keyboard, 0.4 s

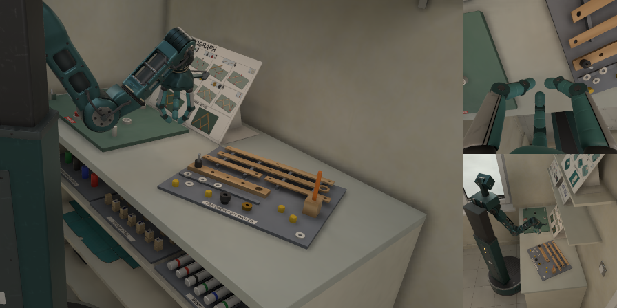R -108 486 1225, 0 100 1, 7 1 -100, 19, tips 0 -18 153, 16 9 152, -16 9 152. Base. Camera 1393, 5 43 90, 99 -12 0

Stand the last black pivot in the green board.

> d59 f16 s66 e2 x1
